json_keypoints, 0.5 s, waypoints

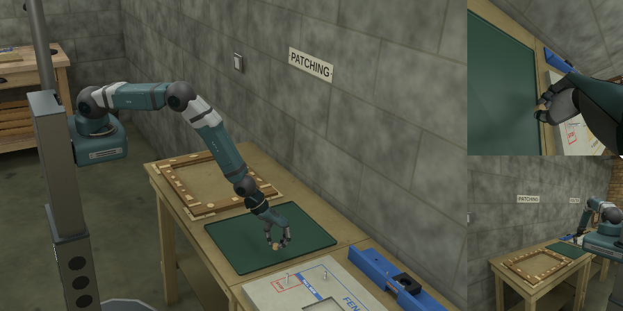R 514 -491 63, -8 -10 -99, 79 -62 0, 14, tips 15 31 125, 21 59 126, 4 61 125. Base. Camera -216 -1594 1073, 41 79 -46, 89 -45 0
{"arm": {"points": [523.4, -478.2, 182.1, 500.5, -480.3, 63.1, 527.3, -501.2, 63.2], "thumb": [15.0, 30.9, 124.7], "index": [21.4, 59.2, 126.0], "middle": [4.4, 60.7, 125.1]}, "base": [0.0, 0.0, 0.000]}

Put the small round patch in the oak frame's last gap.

{"arm": {"points": [640.5, -324.5, 186.6, 626.1, -334.9, 67.5, 644.7, -342.3, 67.6], "thumb": [16.0, 36.9, 123.7], "index": [20.5, 54.2, 124.0], "middle": [4.4, 59.7, 124.7]}}
